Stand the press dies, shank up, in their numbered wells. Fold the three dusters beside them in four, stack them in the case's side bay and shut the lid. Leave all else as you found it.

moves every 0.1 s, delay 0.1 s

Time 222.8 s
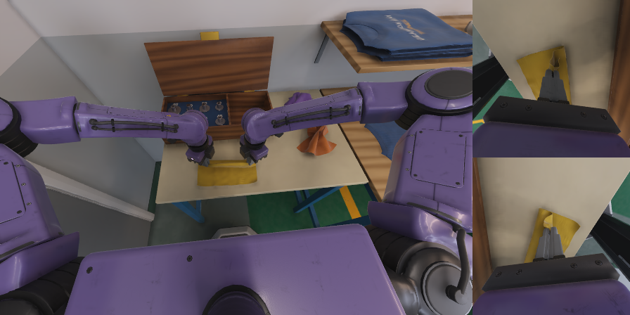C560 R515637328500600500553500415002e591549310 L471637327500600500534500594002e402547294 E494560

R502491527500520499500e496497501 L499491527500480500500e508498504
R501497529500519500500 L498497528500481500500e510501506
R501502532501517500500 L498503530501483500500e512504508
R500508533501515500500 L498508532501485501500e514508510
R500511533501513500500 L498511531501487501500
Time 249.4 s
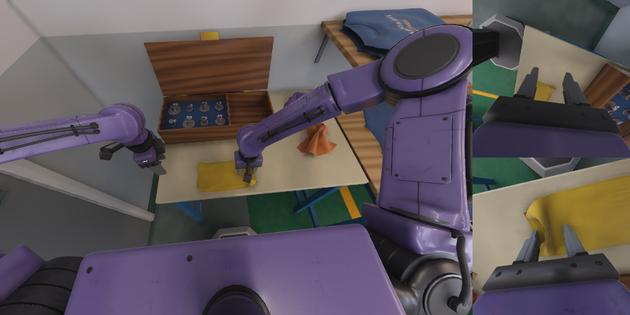C560 R511649321500600500400500490048e570535310 L436623315500600500473500596050e377542261 E494560

Re504502501
R501500500
hold
hold
R498500495501500499509
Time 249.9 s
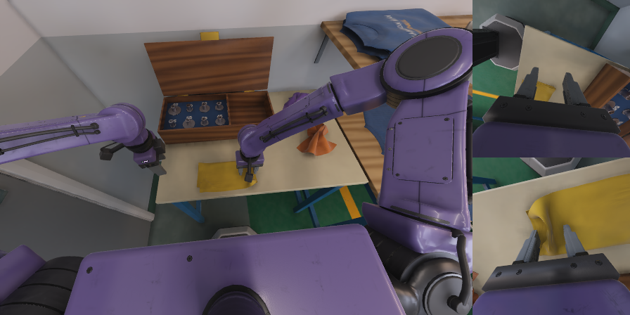C560 R512649322500600500400500490048e572536311 L436623315500600500473500596050e377542261 E494560

R497500492501500498513
R496501489501500494500
R496502491501500491483
R493502494501500490500
R490500497501500490480
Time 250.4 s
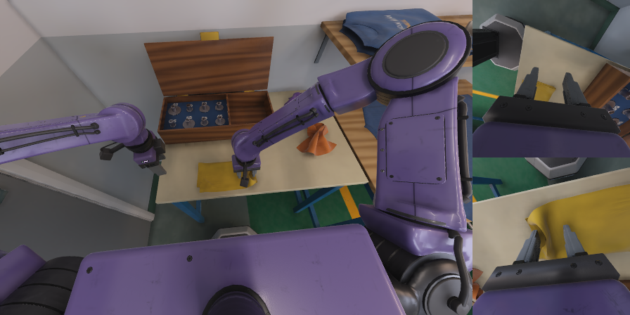C560 R511650318508600501401508490044e566534310 L436623315500600500473500596050e377542262 E494560

R488499498501500490500
R489500498501500491496
R492501498500500499500
R495502499499500507500
R498503500499500512500e527505505
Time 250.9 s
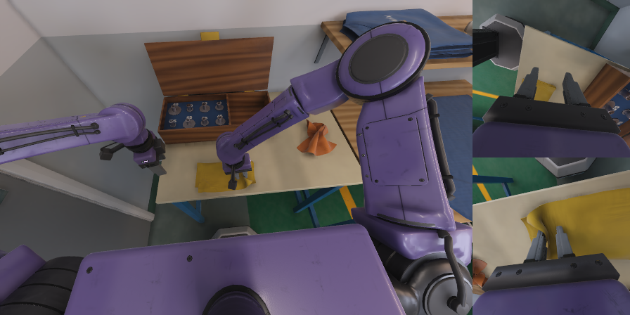C560 R507650318518598502402518490023e553534310 L436623315500600500473500596050e378542262 E494560

R501503501499500513512
R503503501499500510500
R506502500499500506518
R508501500
R509501501500500501513
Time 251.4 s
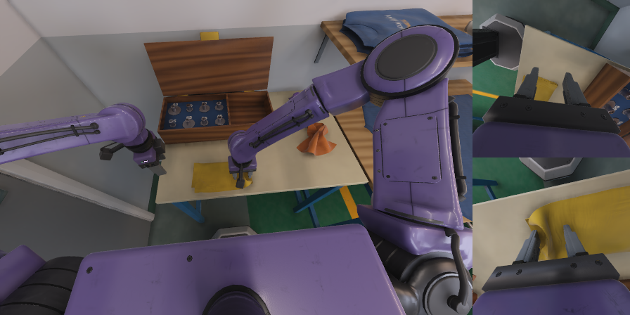C560 R507650318503600500400503490049e564536311 L436623315500600500473500596050e377542261 E494560

R510501501
R509501501
R506501501500500500500
R503501501
hold
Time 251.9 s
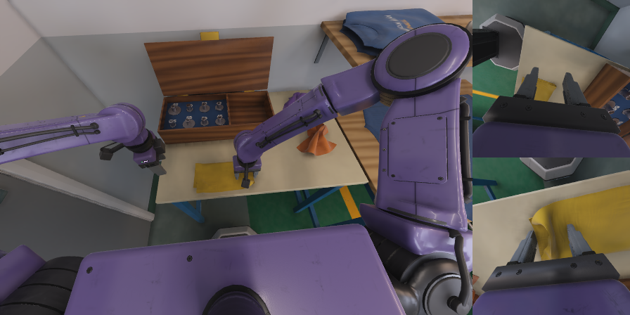C560 R510650318501600500400501490062e568535311 L436623315500600500473500596050e377542261 E494560

hold
R501498501
R501496503500499500486
R500496505
R498498507500500500500
R498501505
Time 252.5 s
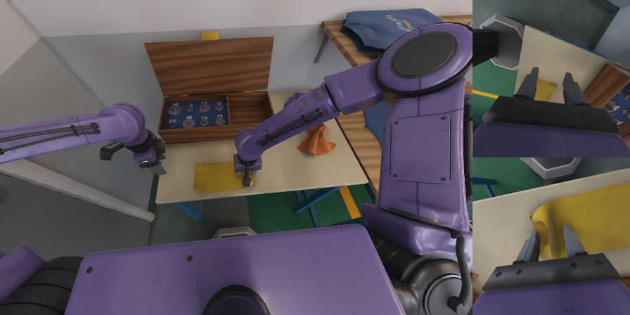C560 R511649319501600500401501490048e569535310 L436623315500600500473500596050e377542261 E494560

R499503502500500501500
R500504500500500502500
R500505500
hold
hold
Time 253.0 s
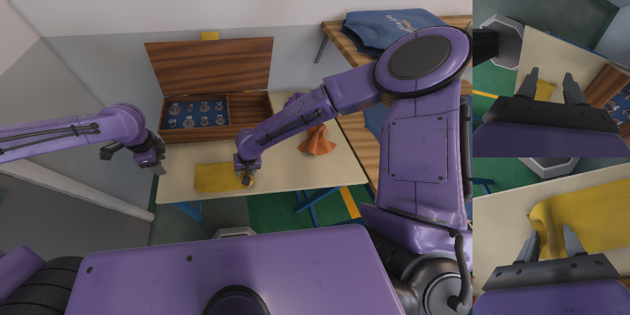C560 R510650320499600500400499490048e569536311 L436623315500600500473500596050e377542261 E494560

hold
R500502500500500500490
R501502500500500500490
hold
hold
R501502500500500500493
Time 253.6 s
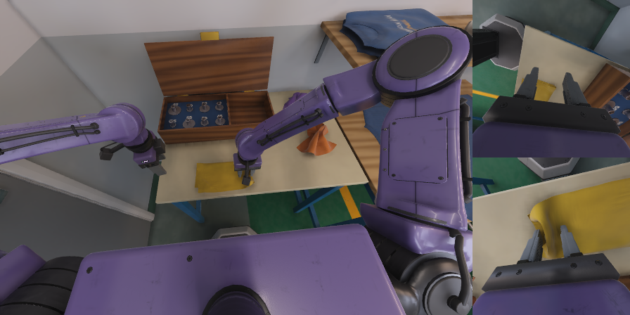C560 R510650320499600500400499490038e569536311 L436623315500600500473500596050e377542262 E494560

hold
R501502500499500500491
hold
hold
hold
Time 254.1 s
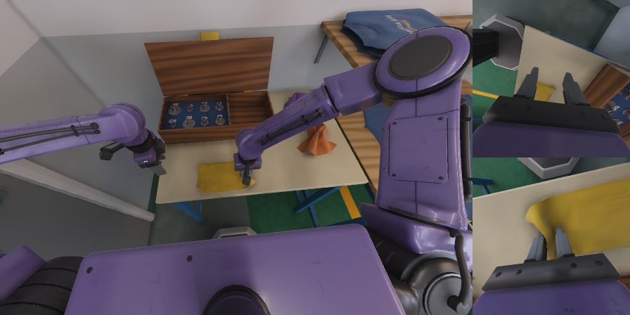C560 R510650320499600500400499490022e569536311 L436623315500600500473500596050e377542262 E494560

R500502500500500500492
hold
R500502500500500500494
hold
R501502500500500500495
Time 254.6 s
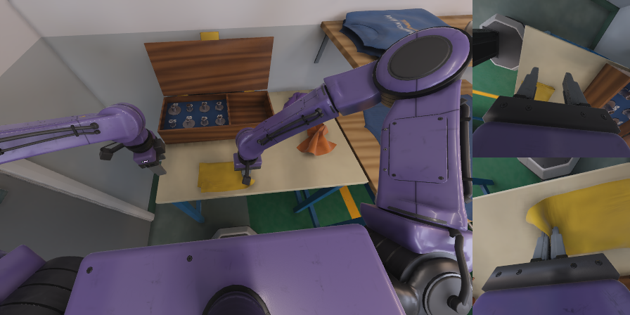C560 R510650320499600500401499490008e569536311 L436623315500600500473500596050e377542262 E494560

hold
hold
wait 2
R501496500500500499500
R500489500e505496497
R499475501
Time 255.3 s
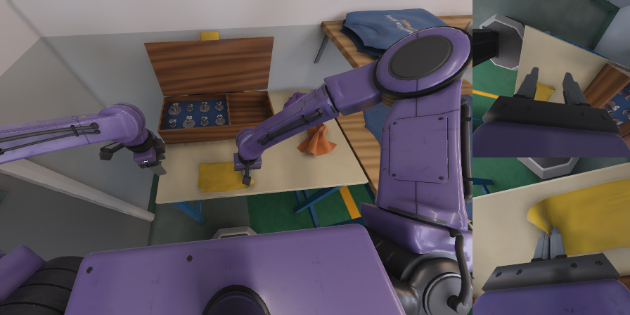C560 R510650320499600500401499490007e570536311 L436623315500600500473500596050e377542261 E494560

R498464501
R498456502
R498454503e514482485
R499453505500500499500e515484485
R500454508e515486486
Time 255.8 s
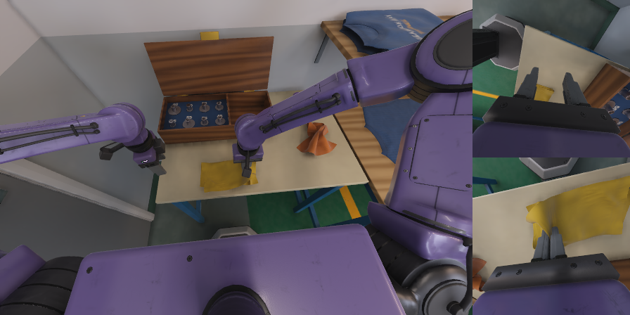C560 R509635321499600500400499490007e575528305 L436623315500600500473500596050e377542261 E494560

R503454511e514487485
R504455513e514488486
R505455514e513490486
R506456515e511491488
R507457517e509492488
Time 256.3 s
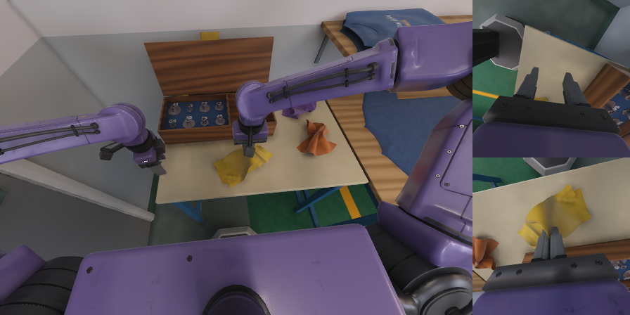C560 R511614326500600500400500490007e582523299 L436623315500600500473500596050e377542261 E494560

R507457517e507492489
R507457517e505493490
R507457517
R507456517
R507457517
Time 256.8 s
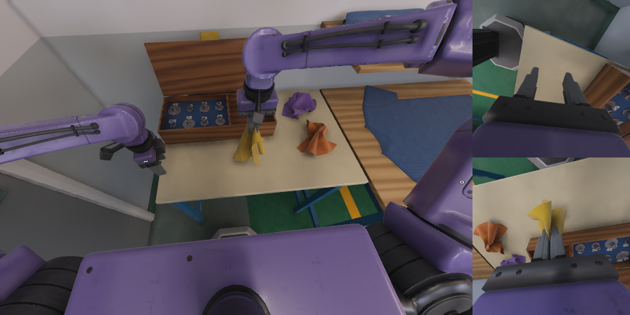C560 R514594333500600500400500490007e585519293 L436623315500600500473500596050e377542261 E494560

R506460515e497494494
R505465513e497496497
R504474510
R503482508
R501491504
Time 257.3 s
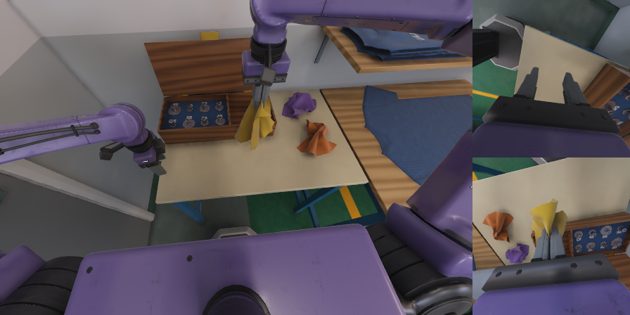C560 R516577340500600500400500490007e584516291 L436623315500600500473500596050e377542261 E494560

hold
hold
hold
hold
hold
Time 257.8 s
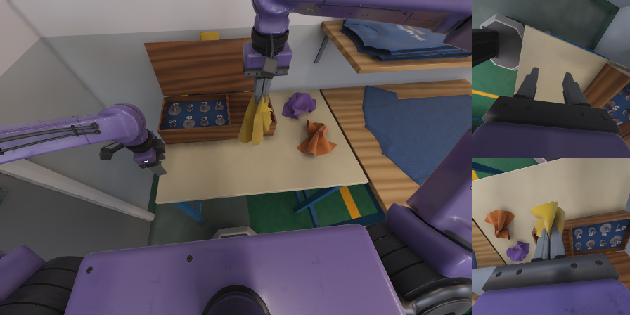C560 R517574341500600500400500490007e584516290 L436623315500600500473500596050e377542261 E494560

hold
hold
hold
hold
hold
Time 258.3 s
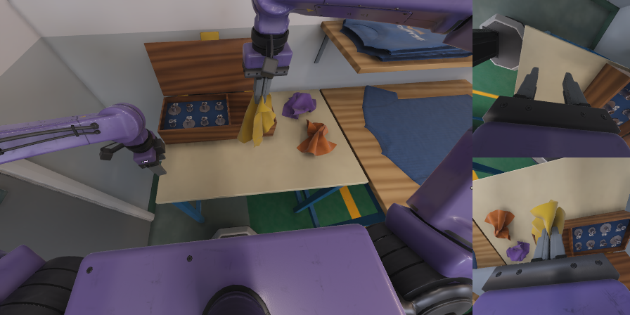C560 R517574341500600500400500490007e584516290 L436623315500600500473500596050e377542261 E494560

hold
hold
hold
hold
hold
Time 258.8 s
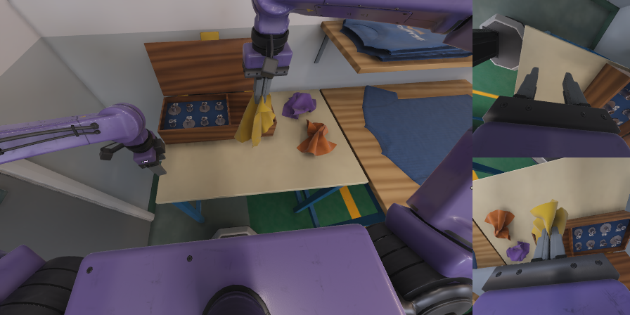C560 R517574341500600500400500490007e584516290 L436623315500600500473500596050e377542261 E494560

hold
hold
hold
hold
hold
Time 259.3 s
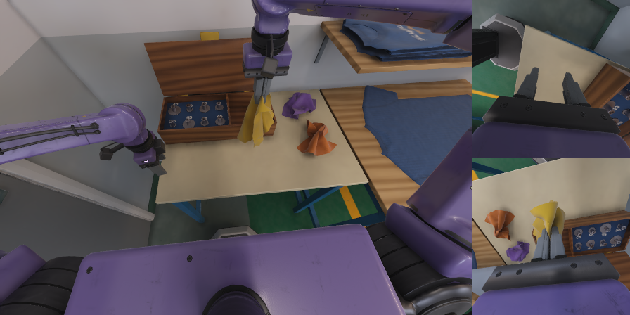C560 R517574341500600500400500490007e584516290 L436623315500600500473500596050e377542261 E494560

hold
hold
hold
hold
hold
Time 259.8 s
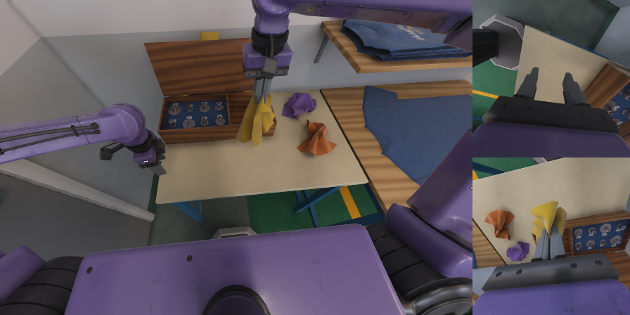C560 R517574341500600500400500490007e584516290 L436623315500600500473500596050e377542261 E494560

hold
hold
hold
hold
hold
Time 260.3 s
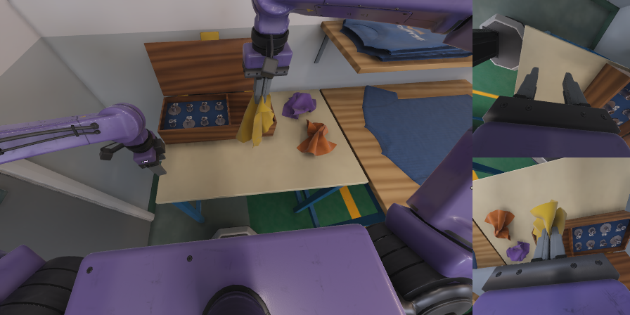C560 R517574341500600500400500490007e584516290 L436623315500600500473500596050e377542261 E494560

hold
hold
hold
hold
hold
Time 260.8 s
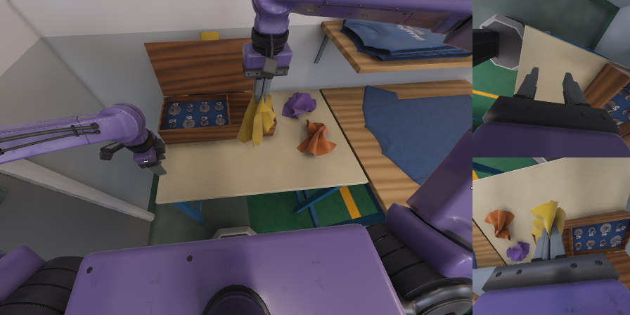C560 R517574341500600500400500490007e584516290 L436623315500600500473500596050e377542261 E494560

hold
hold
hold
hold
hold
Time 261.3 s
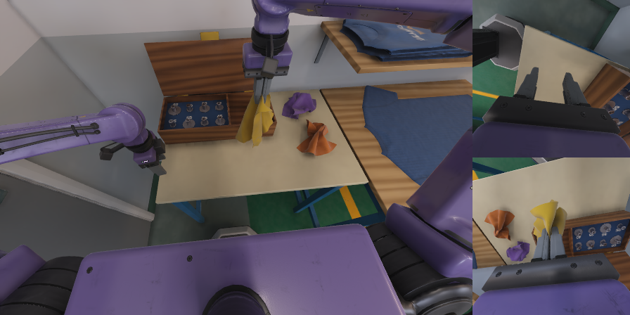C560 R517574341500600500400500490007e584516290 L436623315500600500473500596050e377542261 E494560

hold
hold
hold
hold
hold
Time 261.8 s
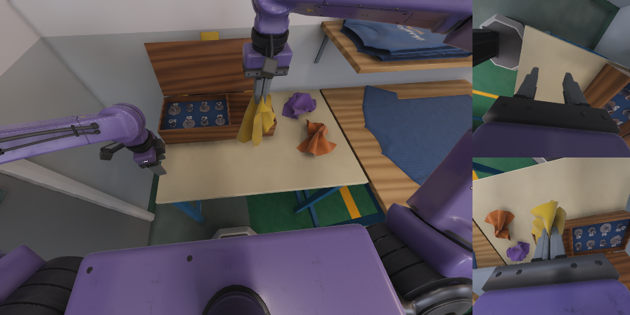C560 R517574341500600500400500490007e584516290 L436623315500600500473500596050e377542261 E494560

hold
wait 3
R505504498
R510508496
R519516494
R527522492
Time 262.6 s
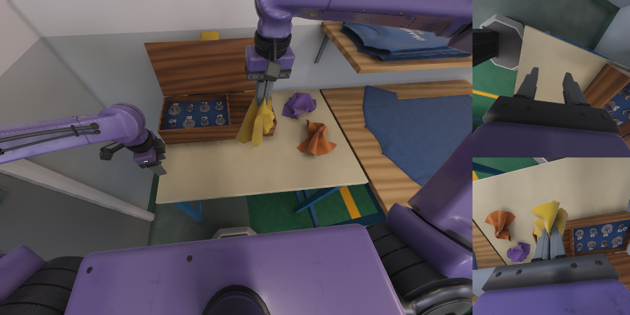C560 R519576340500600500400500490007e586516290 L436623315500600500473500596050e377542261 E494560

R532526490
R534528488e533515492
R533529488e533518492
R530530488e530518493
R518532489e519514497
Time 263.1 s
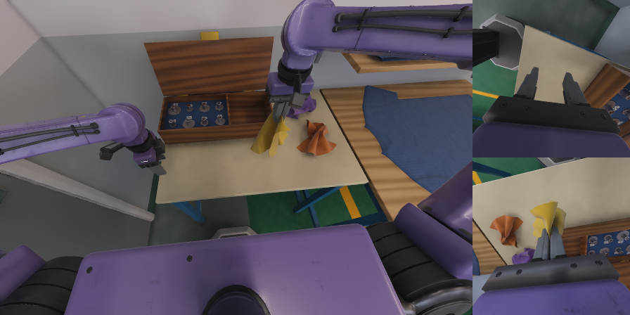C560 R533588335500600500400500490007e599522286 L436623315500600500473500596050e377542261 E494560

R504533490e508510504
R489531492
R479527494
R474525495
R473524494
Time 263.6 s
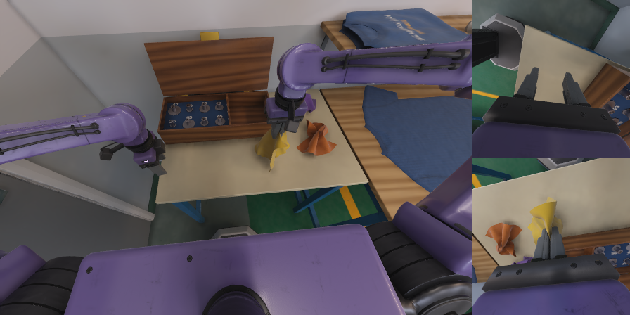C560 R533601332500600500400500490007e601526289 L436623315500600500473500596050e377542261 E494560

R473524494
R472523495e477503519
R472523496e476505519
R471523496e475505518
R471522496e473505517
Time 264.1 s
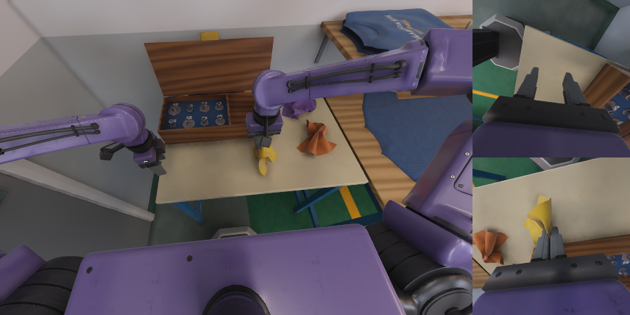C560 R519613329501600500400501490007e591526297 L436623315500600500473500596050e377542261 E494560

R472522495
R472522495
R472523496
R471522496
R471522496
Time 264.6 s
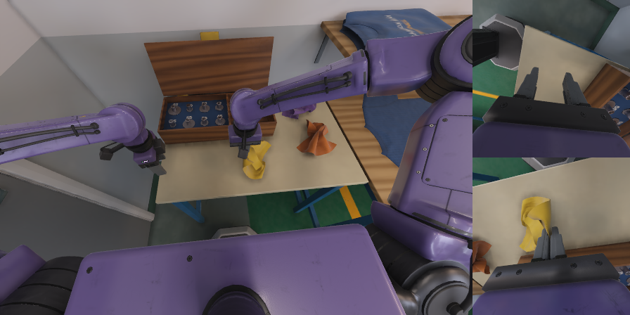C560 R506624327501600500400501490007e577528304 L436623315500600500473500596050e377542261 E494560

R470521496e471512512
R470520496
R470520496
R470519497
R469519497
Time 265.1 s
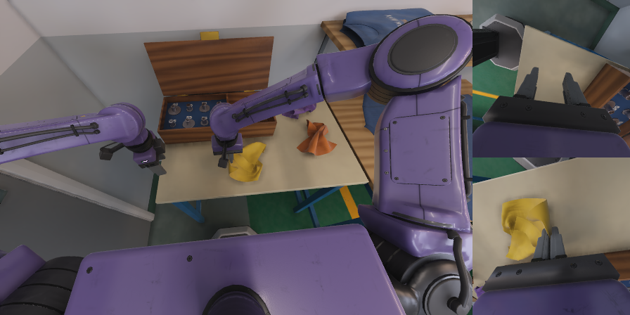C560 R494632326501600500400501490007e563533309 L436623315500600500473500596050e377542261 E494560

R468517497e470516506
R468515496
R468512496
R471509497
R474506497
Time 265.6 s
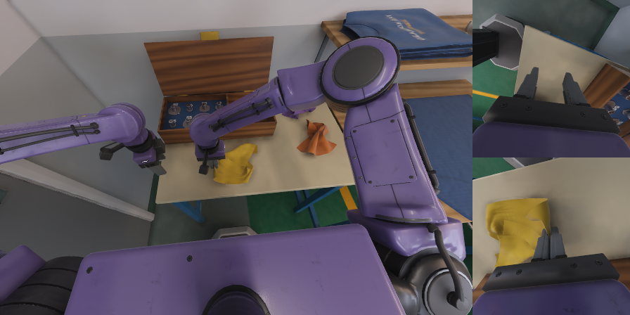C560 R478640324500600500400500490007e548539311 L436623315500600500473500596050e377542261 E494560

R481503498
R487501498
hold
R498500500
hold
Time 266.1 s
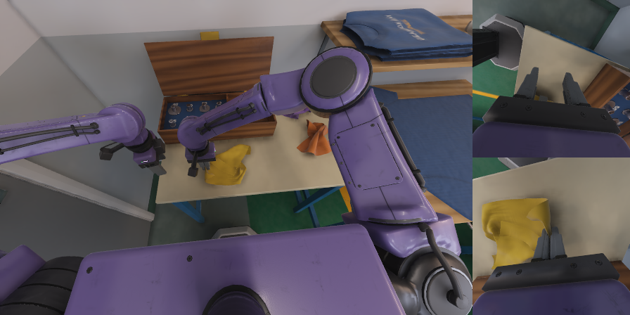C560 R471642323500600500400500490007e541542311 L436623315500600500473500596050e377542261 E494560

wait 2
R495505500e497507502
R491510499
R488515498
R488515498500500500534
R492510499
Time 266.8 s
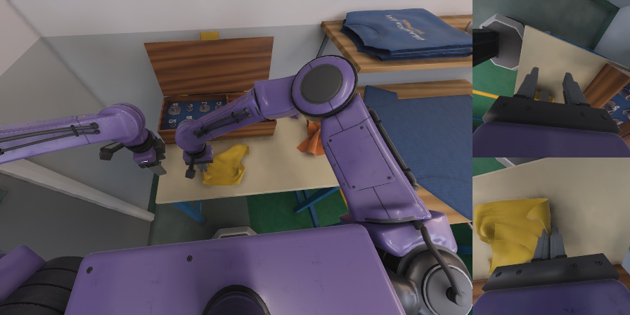C560 R468645323500600500400500490007e538545311 L436623315500600500473500596050e377542261 E494560

hold
hold
R501498500
R500492501
R501482500500500500505
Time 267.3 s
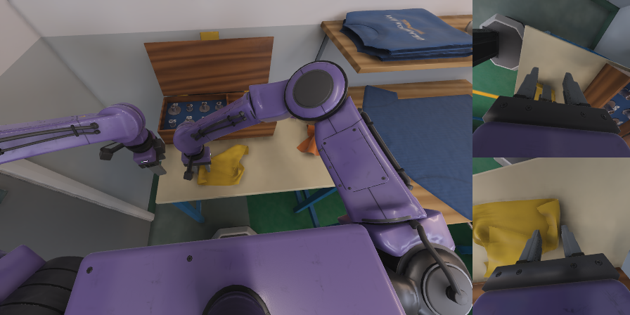C560 R466647323500600500400500490041e536547311 L436623315500600500473500596050e377542261 E494560

R508469500500499500500e516482499
R518460500499498500500e528476499
R534461500500496500500e540473499
R548469500500495500500e549474498
R556475500500494500500e555477496
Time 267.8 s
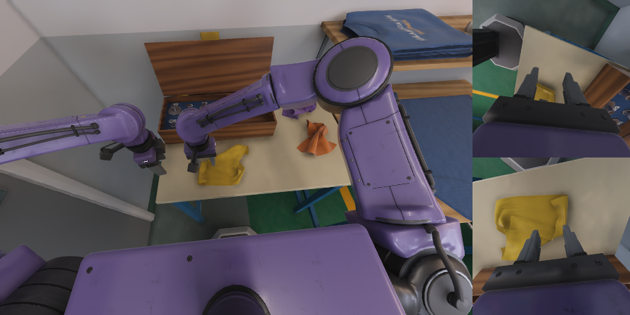C560 R472634323500600500401500488046e545539310 L436623315500600500473500596050e377542261 E494560

R559478500499494500500e558481493
R560479499499494499500e559484490
R559479499499494499500e559488487
R555480499499494499500e555491484
R549483499500495499500e549495483
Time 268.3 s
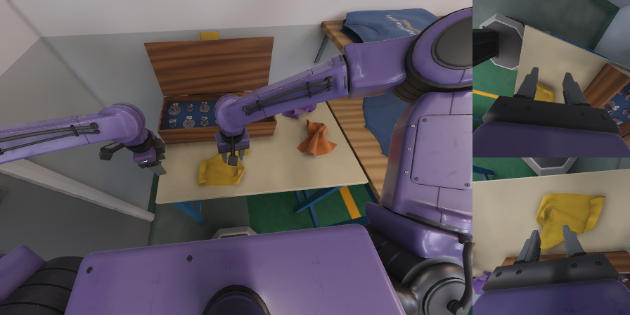C560 R500622323499600500403499478046e571530307 L436623315500600500473500596050e377542261 E494560

R537487499500496499500
R525491500
R513496500
hold
hold
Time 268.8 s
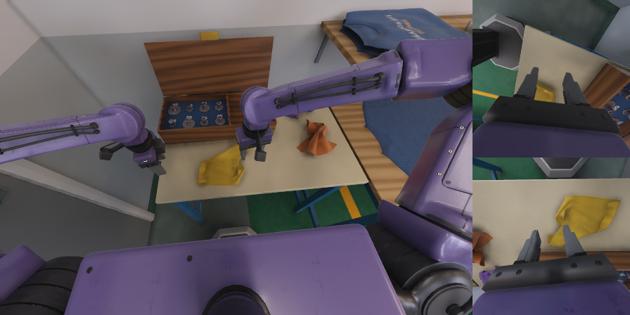C560 R513618323500600500404500473046e587528301 L436623315500600500473500596050e377542261 E494560

hold
B504500495
B516500481
B531499464
L501502505 B538499456
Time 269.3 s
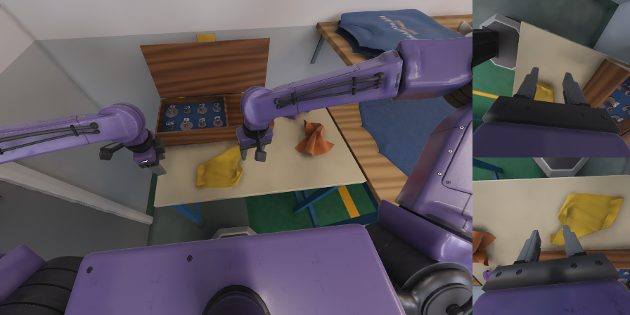C559 R514617323500600501404500473046e587528303 L436622316500600500473500596050e377542263 E494560

R502503506 B533499462
B518500479
hold
hold
R498496493 L499497493
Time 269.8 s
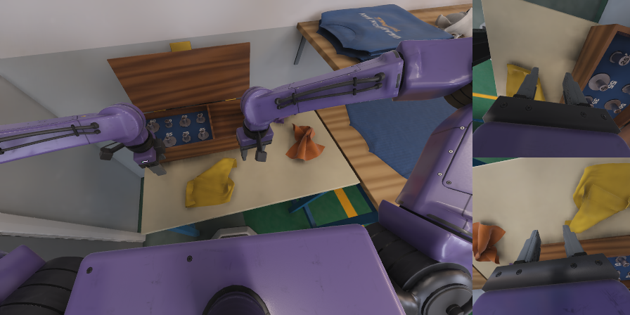C560 R514618322500600499404500473046e587528299 L436623314500600499473501596050e377542260 E494560

hold
hold
hold
hold
hold
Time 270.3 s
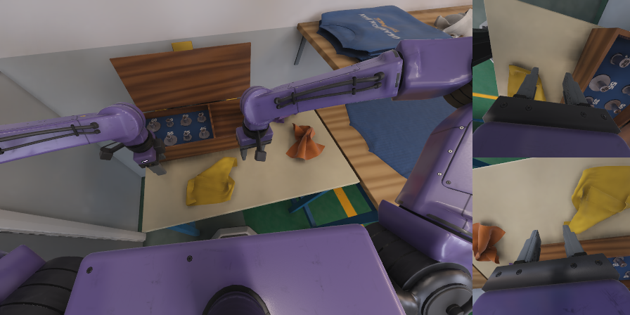C560 R513618323500600500404500473046e587528300 L436623315500600500473500596050e377542261 E494560

hold
hold
hold
R499500498500498500500 L501501498500497500500
R498501496500496500497 L502502495500494500503
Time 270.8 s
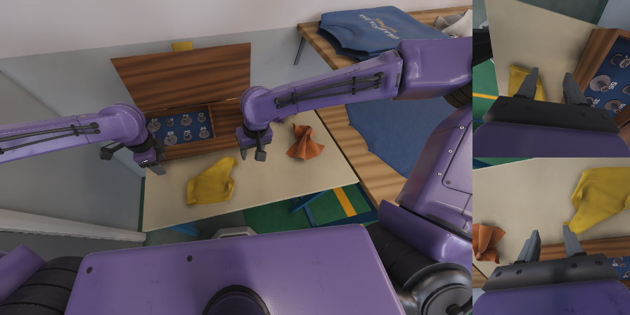C560 R513618323500600500404500473046e587528300 L436623315500600500473500596050e377542261 E494560

R496503494500492500500 L505504492500489500500
R495505493500490500500 L507505489500484500504
R493505492500488500500 L508506487500480500500
R493505491500487500500 L508507486500479500500
R492505490500486500500 L508507486500479500500
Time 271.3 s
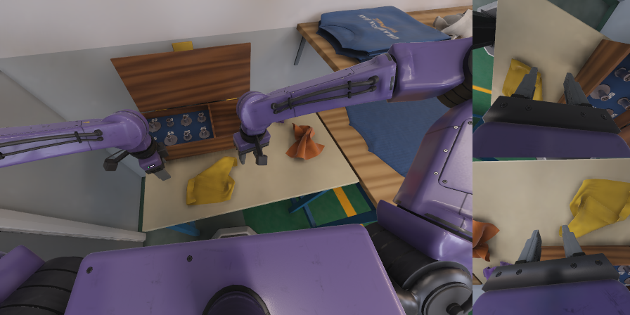C560 R511619320500600500408500460043e585529302 L439625311500600500453500588054e378540261 E494560

R493505490500486500497e497507506 L508507486500479500503e503496501
R493505491500486500500 L508507487500479500500e502497501
R493505491500486501500 L509507487500479500500
R493506491500487500500 L509507486500479500500
R493506491500487500500 L509507486500479500504
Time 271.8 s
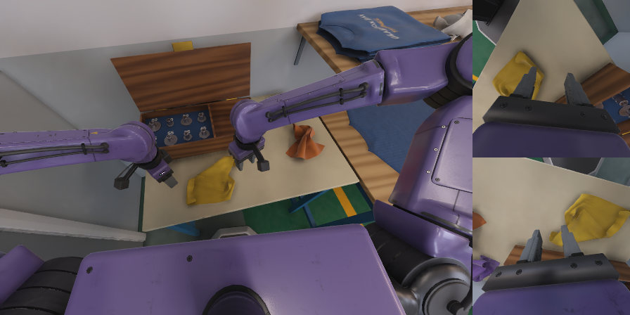C560 R508621316500600500418500443040e584531304 L442628306500600500429500570057e380537262 E494560

R493506492500486500500 L508507486500479500500
R493505493500486500497 L508507487500479500500e506493505
R494505494499486500500 L509508488500479500500
R495506494500487500500 L510509489500479499500
R494507495500487501500e497510506 L511510490500479500500
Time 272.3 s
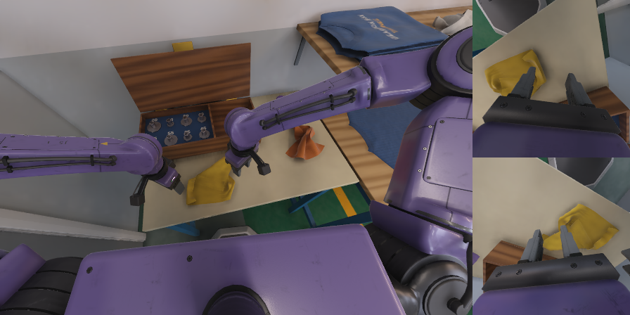C560 R505624313500600500432500426037e581533307 L446631299500600500410500543061e383534264 E494560

R494508495500486501500e497511507 L513511492500479500500
R494509496500486500500e496511507 L514511493500479500500
R495510498500486500497 L515512494500479500500
R495511499500486500500 L514513494500479500500
R496510500500486500497 L514513494500480500500
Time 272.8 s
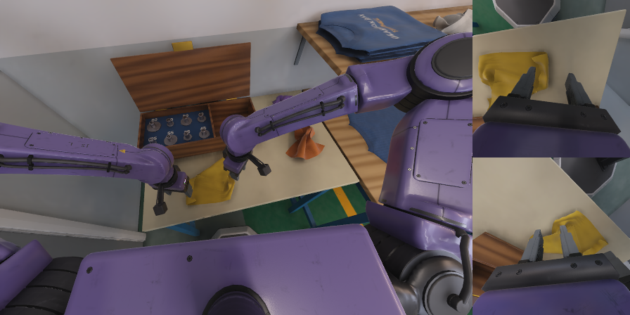C560 R502628311500600500452500412033e579537310 L453637295499600500400499507061e391529271 E494560

R497509500500487500500 L514512494500481499500e518498518
R497508501500489500500 L513510494500483499500e515499515
R498506500500492500500 L509508495500487499500
R498504500500494500500 L506505497500491500500
R499502500
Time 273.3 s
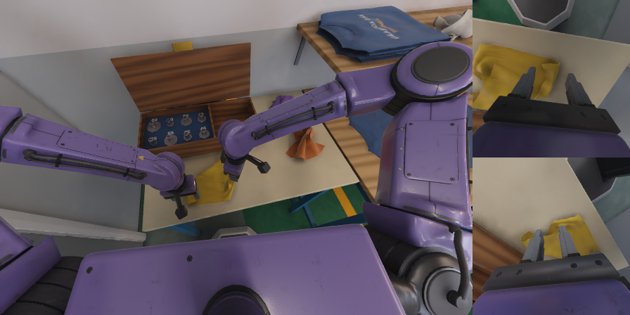C560 R501632311500600500468500405032e577541312 L458642293500600500402500481061e400528279 E494560

hold
L500500500
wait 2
L500504500
L500508500499500499500
L499513501497500499500
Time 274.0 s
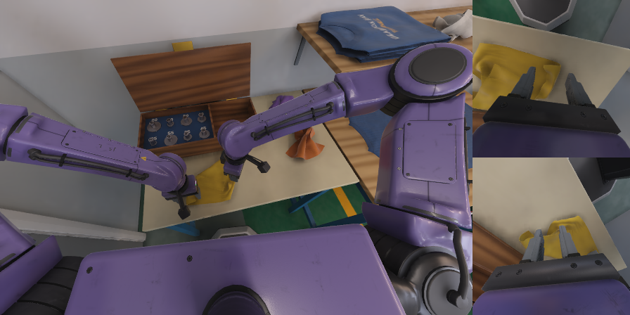C560 R501632311500600500470500405032e577542312 L459642293500600500402500478061e401527280 E494560

L499516501496500499500
L499516501496500499500
L499513500497500499490e498512508
L497507500e495508503
L496502499500500500494e495504499
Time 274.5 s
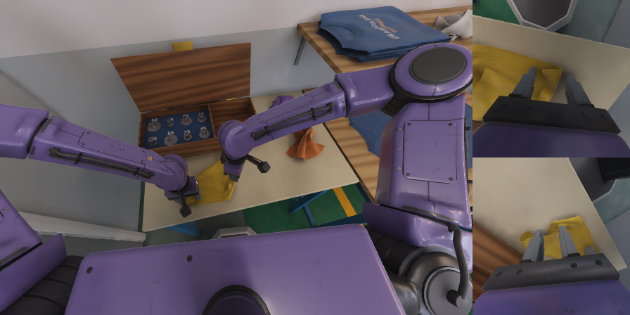C560 R501632311500600500470500405032e577542312 L458648293501600495402500478059e402532285 E494560

L495500499
L495498498500500500494
L495495499
L496491499500500500489
L496489499
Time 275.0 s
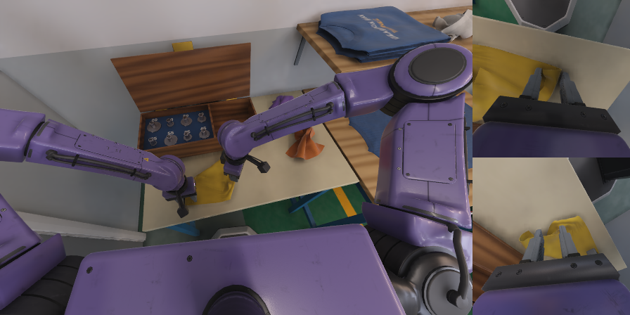C560 R501632311500600500470500405032e577542312 L456649293501600494402500478039e399533283 E494560

L496490498500500500490
L496494499500500500490
L496499499500500500494
hold
hold
